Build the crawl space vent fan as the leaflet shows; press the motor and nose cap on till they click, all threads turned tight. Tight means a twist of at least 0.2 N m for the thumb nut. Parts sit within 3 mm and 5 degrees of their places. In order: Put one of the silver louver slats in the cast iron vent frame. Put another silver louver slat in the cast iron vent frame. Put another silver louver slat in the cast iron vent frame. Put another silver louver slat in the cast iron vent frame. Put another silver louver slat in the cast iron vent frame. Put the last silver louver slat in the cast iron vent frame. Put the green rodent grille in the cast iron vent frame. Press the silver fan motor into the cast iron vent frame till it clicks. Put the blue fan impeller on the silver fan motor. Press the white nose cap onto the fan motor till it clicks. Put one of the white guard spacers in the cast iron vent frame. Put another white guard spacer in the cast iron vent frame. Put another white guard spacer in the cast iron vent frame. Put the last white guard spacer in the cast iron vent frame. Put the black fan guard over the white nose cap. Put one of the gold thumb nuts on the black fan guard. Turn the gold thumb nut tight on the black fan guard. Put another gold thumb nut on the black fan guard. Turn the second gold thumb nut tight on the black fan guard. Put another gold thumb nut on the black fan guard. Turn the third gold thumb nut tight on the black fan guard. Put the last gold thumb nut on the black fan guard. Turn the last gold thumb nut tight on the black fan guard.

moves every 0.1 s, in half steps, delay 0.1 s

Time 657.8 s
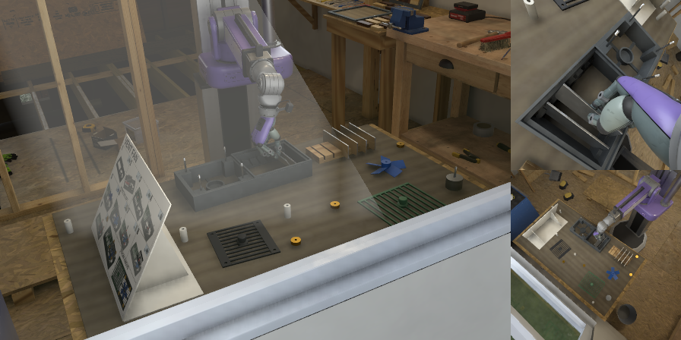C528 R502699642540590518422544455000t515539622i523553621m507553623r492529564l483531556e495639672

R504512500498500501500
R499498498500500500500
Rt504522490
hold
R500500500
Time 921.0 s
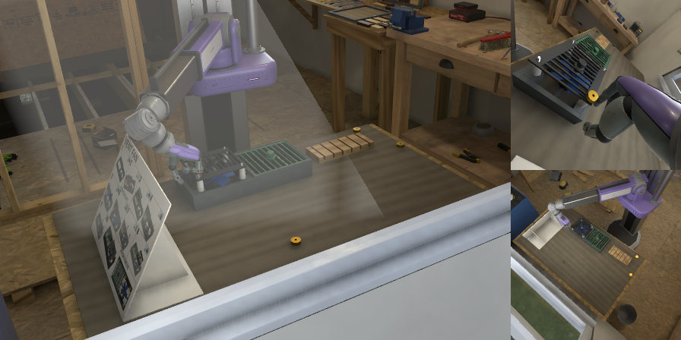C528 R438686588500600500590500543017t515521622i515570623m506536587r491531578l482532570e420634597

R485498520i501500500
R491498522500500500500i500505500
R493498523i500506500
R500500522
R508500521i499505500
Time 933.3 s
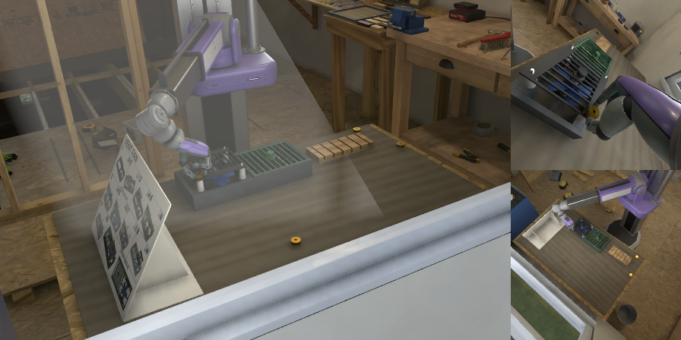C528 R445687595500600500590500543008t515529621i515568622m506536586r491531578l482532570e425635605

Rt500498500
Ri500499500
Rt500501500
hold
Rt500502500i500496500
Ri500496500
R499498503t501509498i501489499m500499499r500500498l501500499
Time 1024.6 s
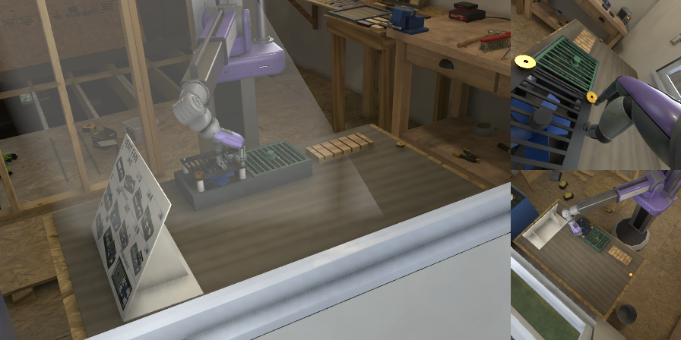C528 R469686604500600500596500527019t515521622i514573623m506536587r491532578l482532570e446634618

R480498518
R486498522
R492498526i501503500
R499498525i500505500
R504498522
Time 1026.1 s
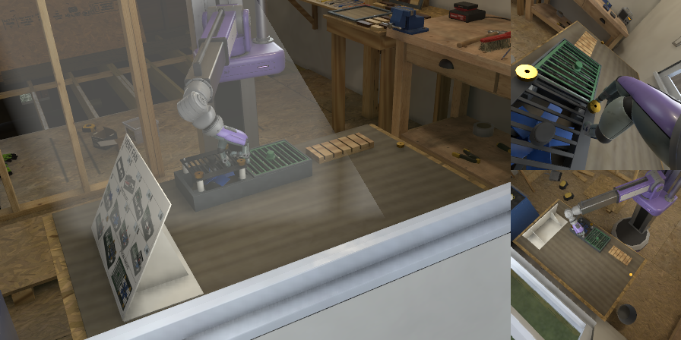C528 R472687608500600500596500527022t515521622i514581623m506536587r491532578l482532570e448635623

R491498482i500495500
R483498488i501495500
R477498493i501495500
R475498503i501494500
R475498512i501492500
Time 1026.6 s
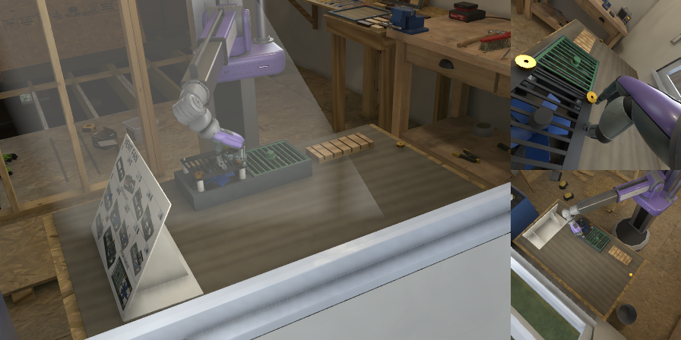C528 R469686604500600500596500527021t515521622i514579623m506536587r491532578l482532570e446635618

R478498519i502492500
R484498527i502493500
R491498533i501497500
R500500527
R506500522i500503500
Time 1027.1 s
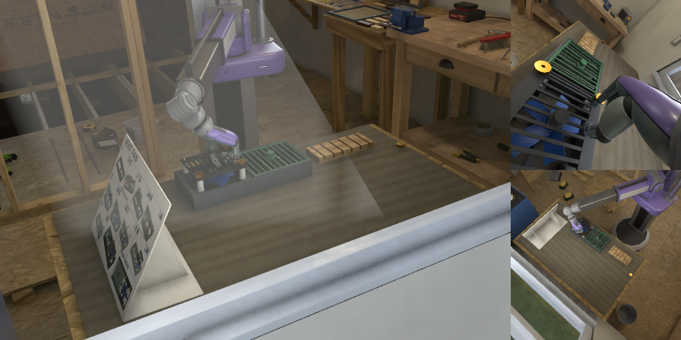C528 R465686609500600499596500526017t515521622i516570623m506536587r491532578l482532570e442635623

R511498519i500504500
R519498515i499507500
R521498507i499506500
R521498499i499508501
R520498490i498509501
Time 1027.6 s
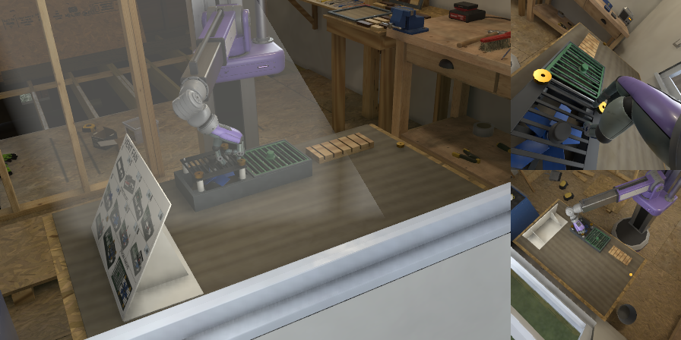C528 R469687613500600500596500527016t515521622i516569622m506536587r491532578l482532570e445635627

R517498485i498509500
R511500481i497506500
R503500488i498501499
Ri498498500
Ri499496500
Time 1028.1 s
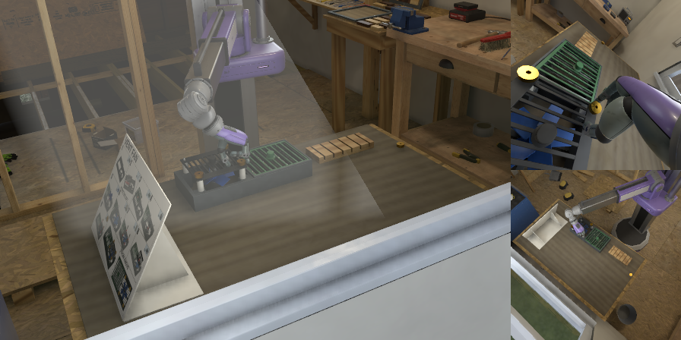C528 R472687609500600500596500527022t515521622i514580623m506536587r491532578l482532570e448635624

Ri500495500
Ri501494500
Ri501493500
R498496501i501493500
Ri501492500
Ri501491500
hold
R496498502i501490499
Ri501489499
Ri501489499
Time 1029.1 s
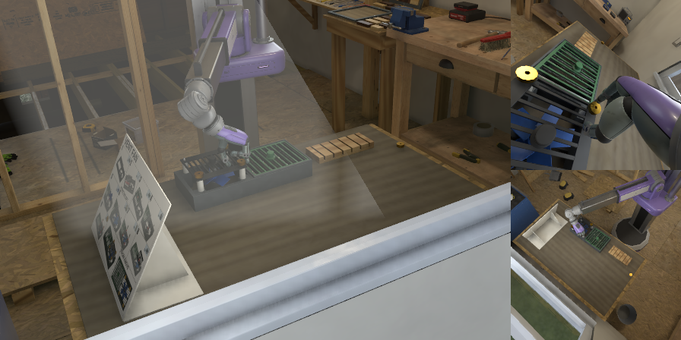C528 R473687609500600500596500527021t515521622i514578623m506536587r491532578l482532570e448635624

Ri501489499
R496496495i501489499
R498496487i501488499
R495496480
R488496479i501488499
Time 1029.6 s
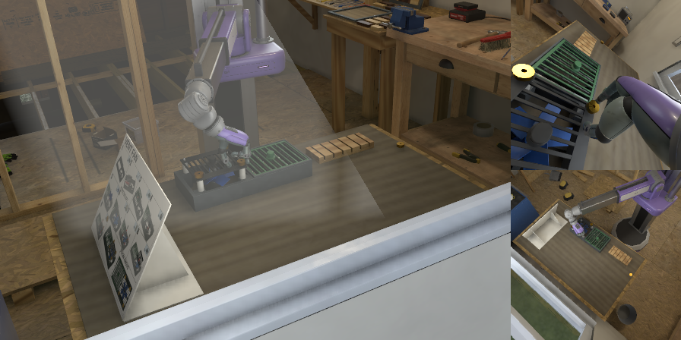C528 R473687608500600500596500527020t515521622i515576623m506536587r491532578l482532570e449635622

R481496483i502488499
R475498490
R472498502
R474498510
R479498517i500504500
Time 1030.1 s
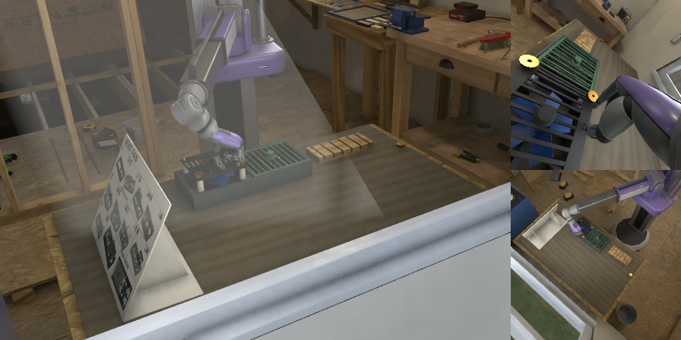C528 R468686605500600500596500527014t515521622i516564622m506536587r491532578l482532570e445635619

R486498518i499509501
R493498521i499509501
R496498524i499506501
R503498525i499505500
R510498522
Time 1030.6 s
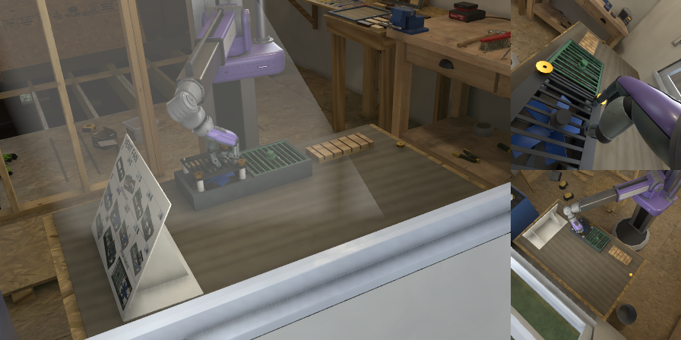C528 R465687610500600500596500527017t515521622i516570623m506536587r491532578l482532570e442635623

R518498518i499507500
R523498511
R525498501i499510501
R522498491
R517498485i498509500
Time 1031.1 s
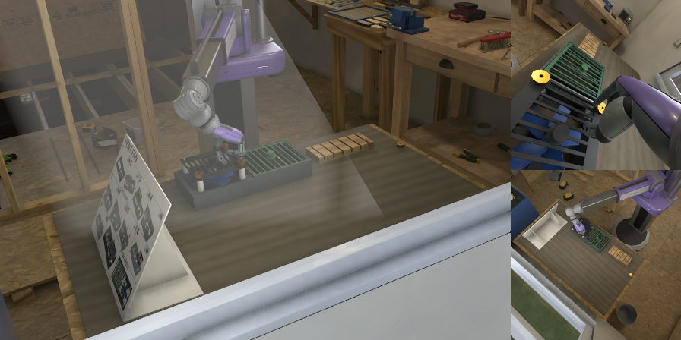C528 R470687613500600500596500527018t515521622i516573623m506536587r491532578l482532570e446635627

R511500481
R507500481i498501499
R504498480i499498500
R499496480i500496500
R493498481i500495500
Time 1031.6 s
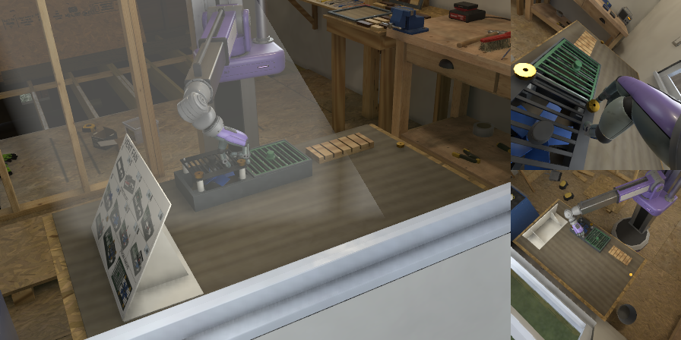C528 R472687607500600500596500527022t515521622i514581623m506536587r491532578l482532570e448635622

R486498485i500494500
R478498491i500494500
R476498501i501494500
R476498509i501494500
R477498518
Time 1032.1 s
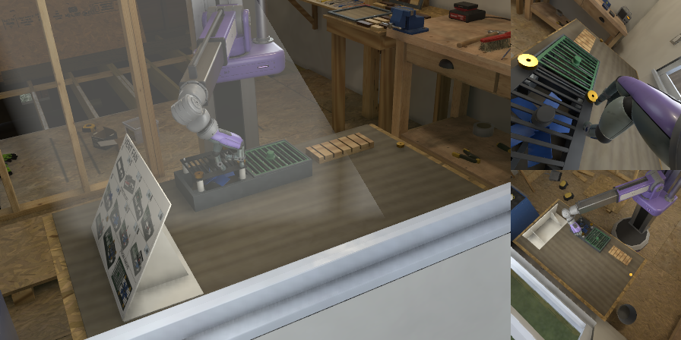C528 R468687604500600500596500526020t515521622i514576623m506536587r491532578l482532570e445635618

R484498526i502494500
R491498531
R498498528i501501500
R505500524i500502500
R510500522i500504500
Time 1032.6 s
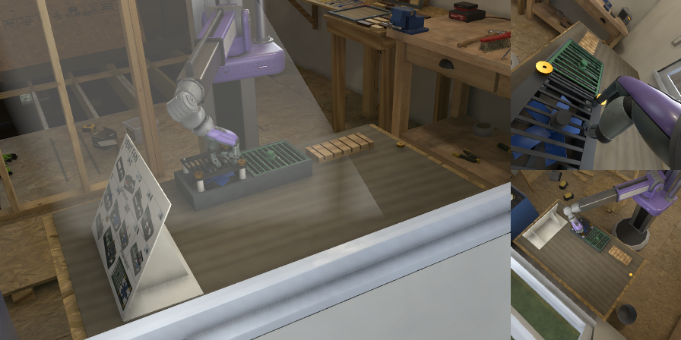C528 R465687610500600500596500526017t515521622i516570623m506536587r491532578l482532570e442635623

R515498517i499505500
R520498510i499507500
R522498500i499505500
R522498494
R518498487i498508501
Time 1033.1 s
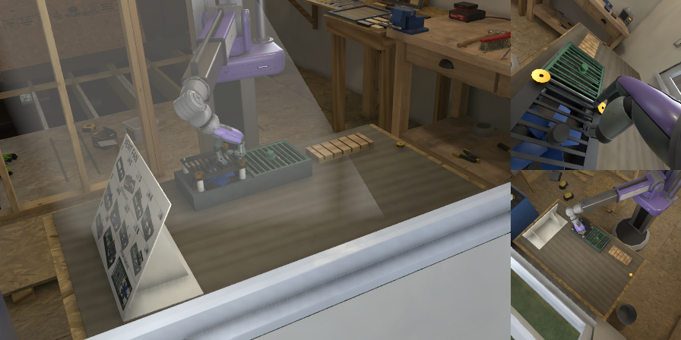C528 R470687612500600500596500527017t515521622i517570622m506536587r491532578l482532570e446635626

R513498481i497508500
R506500484i497503500
Ri498499500
R497498499i499497500
Ri500495500
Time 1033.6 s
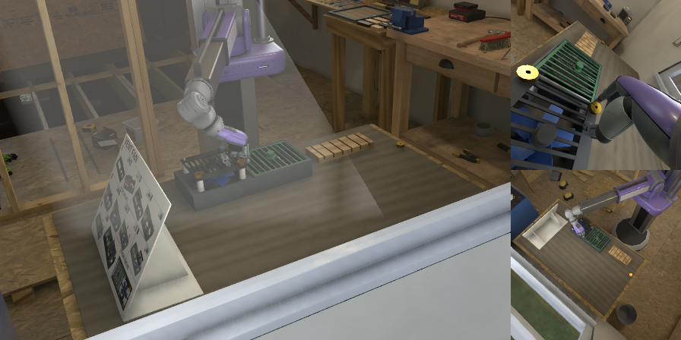C528 R472687609500600500596500527022t515521622i514580623m506536587r491532578l482532570e448635624

Ri500494500
Ri501493500
Ri501492500
Ri501491500
hold
Ri501490499
Ri501489499
hold
R496498500i502489499
R497496493i502488499
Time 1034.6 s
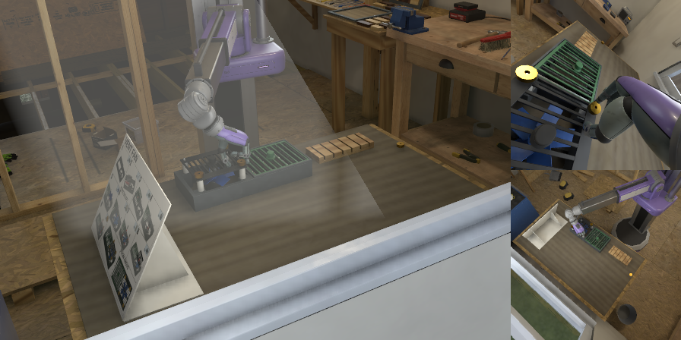C528 R473687609500600500596500527021t515521622i514577623m506536587r491532578l482532570e448635624

R498496486
R493496481i501488499
R486498480i501487499
R477498484i501487499
R472498493i501488499
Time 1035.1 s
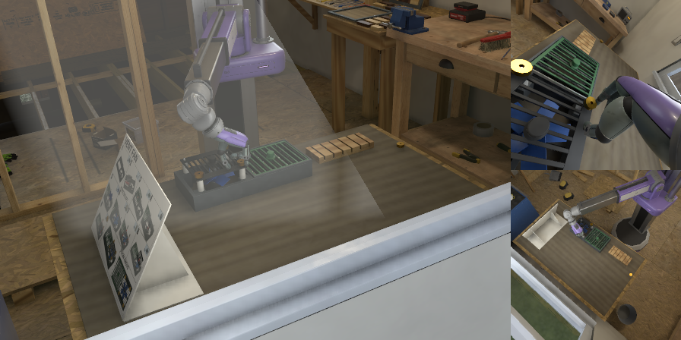C528 R472687605500600500596500527020t515521622i515575623m506536587r491532578l482532570e448635620

R471498505
R475498512i501496499
R481498516i500506501
R489498519i499510501
R495498522
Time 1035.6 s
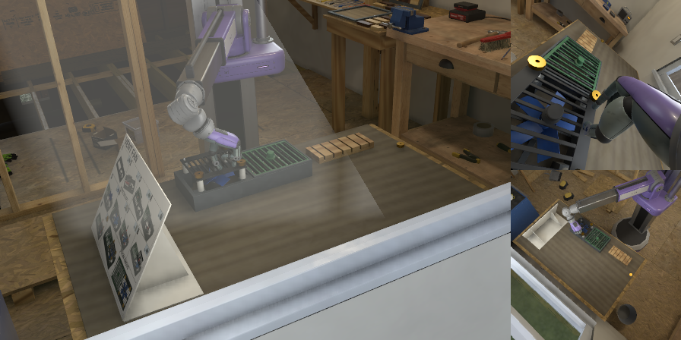C528 R466687606500600500596500527014t515521622i516564622m506536587r491532578l482532570e443635620

R499498525
R506498531i500504500
R516498532i500505500
R528498522i499505500
R536498505i500501500
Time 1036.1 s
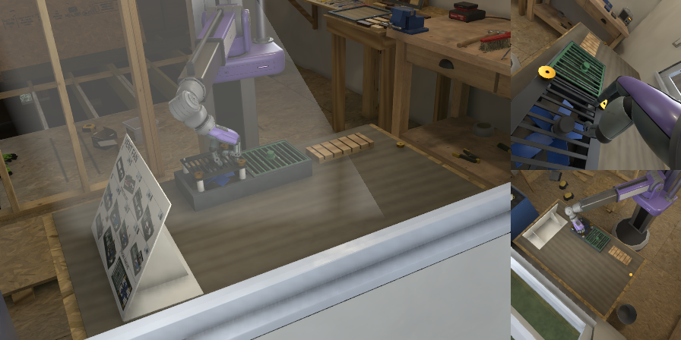C528 R467687613500600500596500527018t515521622i516573623m506536587r491532578l482532570e444635627

R536498487
R529498477t500502500i500501500
R518498482i500498500
R506498495500500500500t500511498i500492500m500500498r500499498l501500500
Rt500501500i500501500m500501500r500500499l500500501
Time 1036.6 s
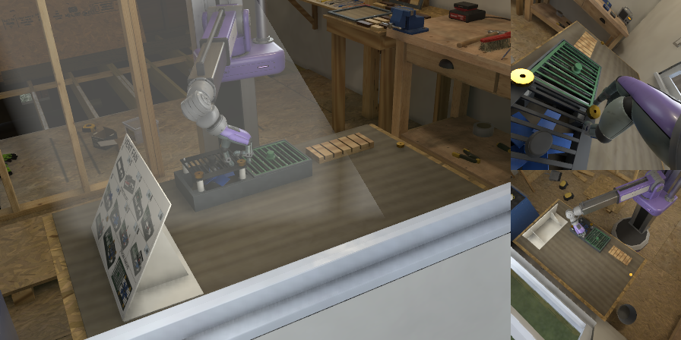C528 R475687610500600500596500527018t515522622i515574623m506536587r491532578l482532570e451635624

R499498503t500501500i499500500
Rt500500501i500498500m500500501l500500501
Rt500509498i501488499m500499498r500499498l501500498
Rt500499500i500501500m500499500r500499500l501500500
Rt500501500i500499500
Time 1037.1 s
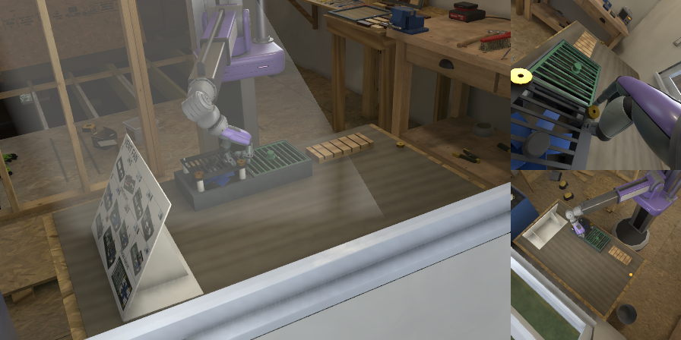C528 R475687610500600500596500527010t515527621i515569623m506536587r492532578l482532570e451635624

Rt499494501i499503500m500500501r500500501
Rt500497501
Ri500501500
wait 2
Rt500503500i500498500
Rt500506499i500496500r500500499
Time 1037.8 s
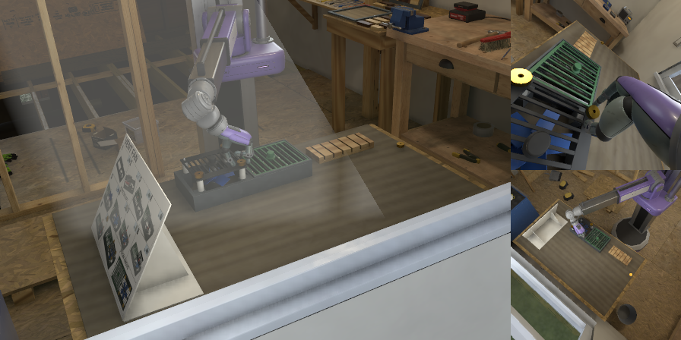C528 R475687610500600500596500527013t515525622i515570623m506536587r492531578l482532570e451635624

R499496503t501520494i502482496m500499497r500499497l501500498
Rt504533486i506467489m500498496r500499496l501499496
Rt505538479i508458481m500498496r500499496l502499496
Rt505534482i507462484m500498496r500499496l502499496
Rt503527487i505470489m500498496r500499496l502500496
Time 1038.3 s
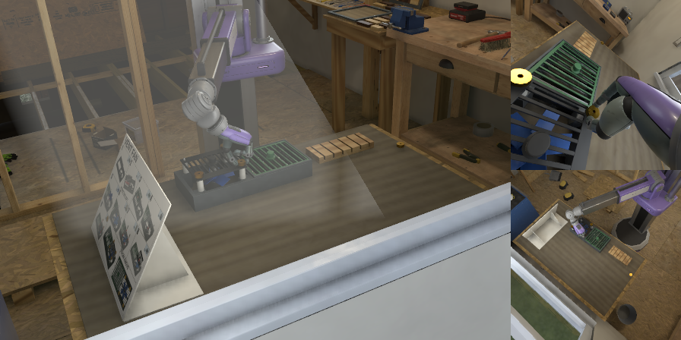C528 R475687610500600500596500527003t515532621i515566622m506534583r492530575l483531566e451635624

Rt502519493i503478494m500498496r500499496l501499496
Rt502518493i502479494m500499496r500499496l501499496
Rt504517493i502480494m501499496r500499496l500499496
R498498501500502500500t504516494i503480495m501499496r500499496
R498498501500520500500i503481495m500499496r500499496
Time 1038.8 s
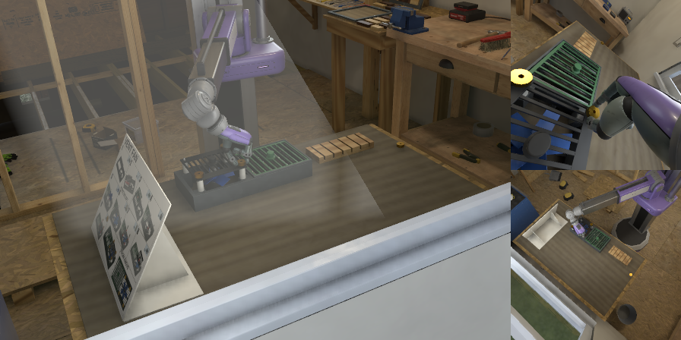C528 R475687610500600500596500527002t514532621i516567623m507532577r492529570l484530560e451635624

R499498503500540500500m500499496r500499496l500501499
R499498503500548500500t504518493i503478494m500500496r500500496l500501499
R498498501500550500500t504523490i504474492
R499498503498550501500t505527488i505470490m500501498l500501499
R497498504498550501500t505530485i506466487m500501498r500501498
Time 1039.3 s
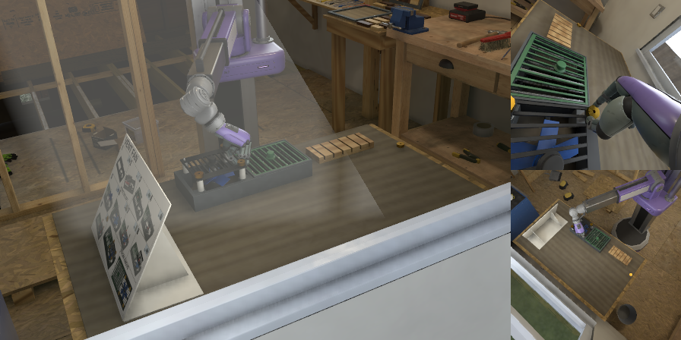C528 R475687610500600501599500489002t515532621i515566623m507532572r492528566l483531557e449635633

R497496504497550499500t505529486i506467488r500501498
R498496501497550499500t505530485i506466487r500501498
R499498503498550501500t506533482i507462484m500500499
R499498503500550500500t507537479i508458481
R499498503500548500500t506530484i506465486r499500498l501500500
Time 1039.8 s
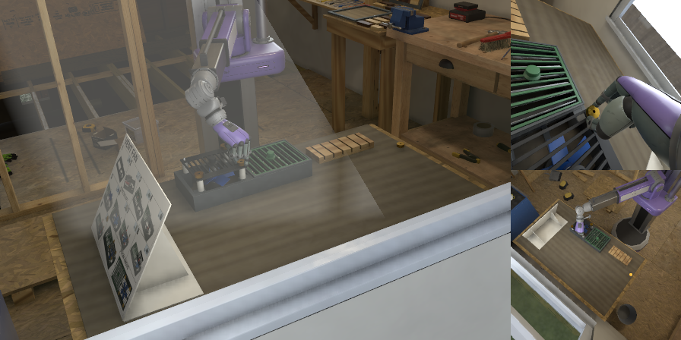C528 R475687610500600500584500445002t515533621i516566623m507533570r492529564l483531556e451635646

R498496501498550501500t505525488i505471490
R499496503498550501500t503516494i503480495
R499498503498548501500i503481495
R499498503498548501500t502518493i504479494r500500499
R499498503500550500500t502516494i503481495
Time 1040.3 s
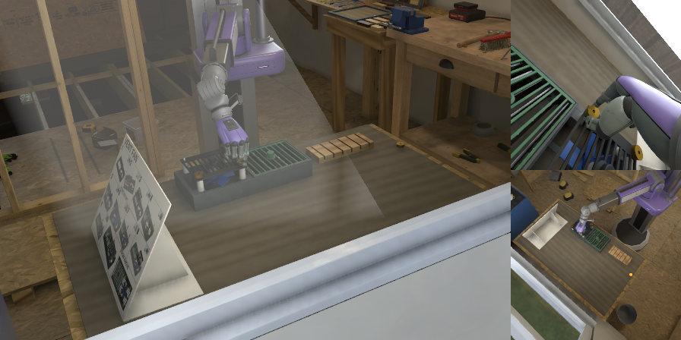C528 R475687610500600500551500414002t516532621i515566623m507533570r492529563l483531556e457635657

R499498503500550500500t502519493i503479494
R499496503500550500500t503523490i503474492l500500501
R499496503498548501500t504527487i504470489
R499498503499548503500t503520492i502478494
R499498503501550502500t504517494i500481495
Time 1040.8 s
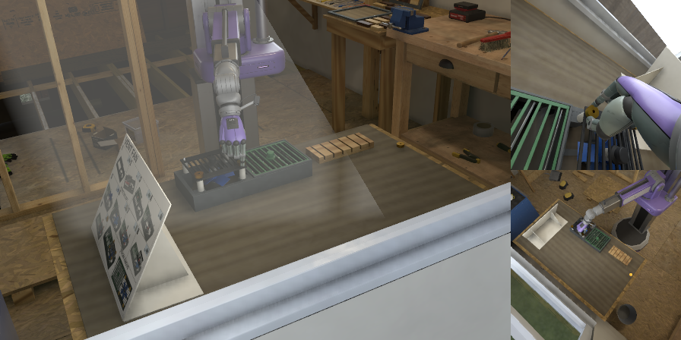C528 R475687611500600500507500400002t515532621i518566623m507533570r492529563l483531556e467635663

R499496503500550500500
R498498501500550500500t504521491i503476493l501500501
R498498501500550500500t503517493i503481495
R498496501500550500500
R499498503500550500500t502517493
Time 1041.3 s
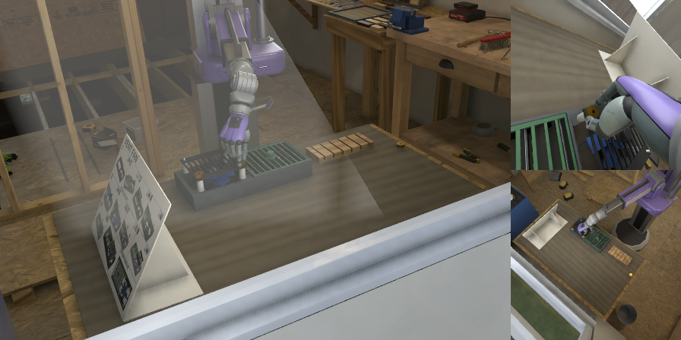C528 R475687611500600500461500408003t516531621i516566623m507533570r492529563l483531556e478635663

R499498503501550502500t502518493i502483495
R499498503501550502500
R499498503500550500500
R498496501500550500500
R498496501500550500500
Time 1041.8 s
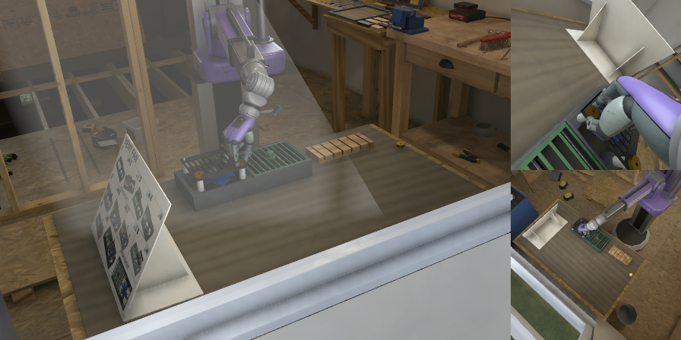C528 R475687611500600500424500435003t515531621i516565622m507533570r492529564l483531556e488635657

R498498501500550500500t505522491i503478494
R499498503501548502500t507526488i504474491
R498496501501548502500t508530486i504470489
R498498501500550500500t509534483i503466486
R499498498502550499500t511537479i501463482
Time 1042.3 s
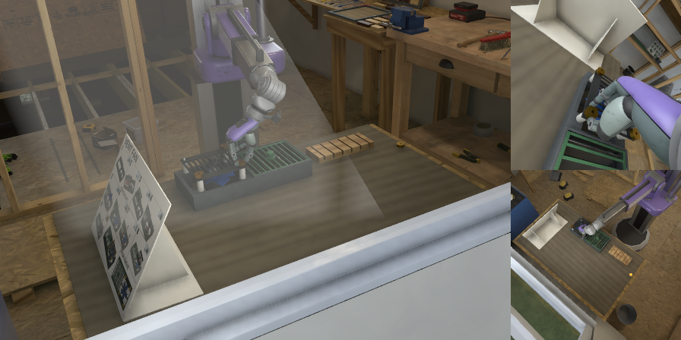C528 R475687611499600499403499476001t511532621i521564623m507533570r492529564l483531556e495635647

R500498500502550499500t514539477i503461481
R499498503500548500500i505462482
R499496503500536500500t517539477
R499498503500482500500
hold
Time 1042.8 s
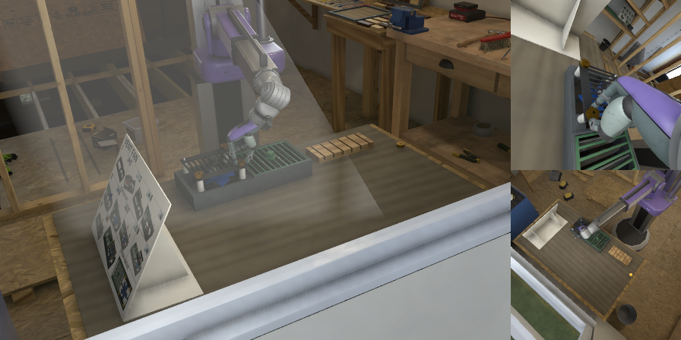C528 R476687610499600499401499512001t508532621i517564622m507533570r492529564l483531556e498635635

Rt517539476
hold
R498498501
R498498501502506499500
R498496501502514499500
R498496501501520497500t516539476i507462482
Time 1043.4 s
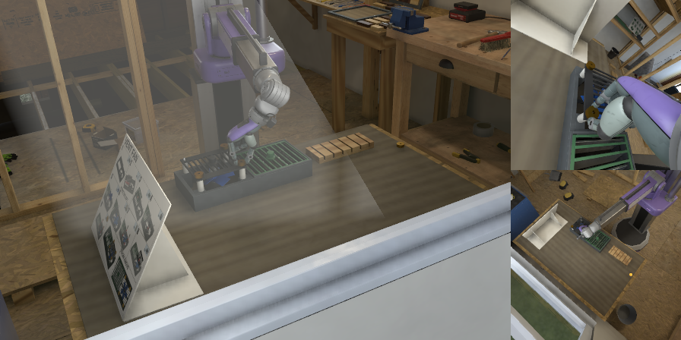C528 R476687610499600500400499501001t511532621i517564623m507533570r492529564l483531556e498635639

R498498501501522497500
R498496501500520500500
R499496503500514500500t517539475
R499498503500500500500
hold
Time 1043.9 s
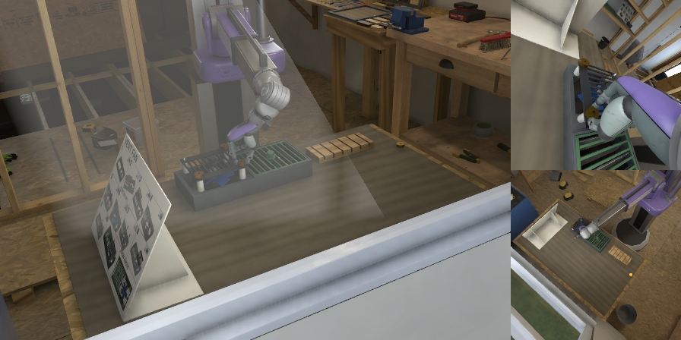C528 R476687610500600500401500516002t511532621i516564622m507533570r492529564l483531556e498635634

Rt518540475i507463483
hold
hold
Rt516538479i506465485
Rt508518493i501484495
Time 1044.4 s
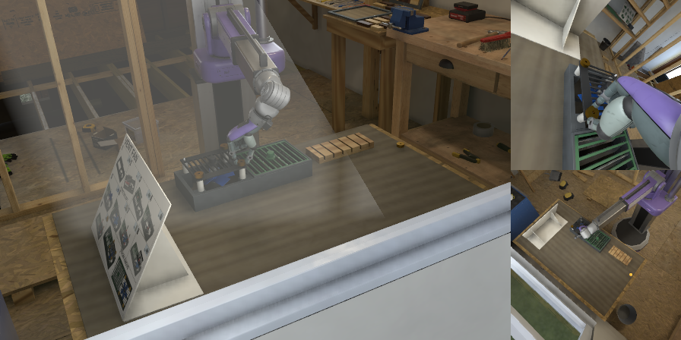C528 R476687610500600500401500514002t513532621i516565623m507533570r492529564l483531556e498635635

Rt499500500i500501500r499500500l499500500
R498498501t500499500r500500499l500500499
Rr501500500l501500500
Rt501500500i501500500r501500500l501500500
Rt501499499i500501500
Rt502496499i500504500r499500500
Rt501497499
R498496501t502493500i499507500m500501506r499500503l500500505
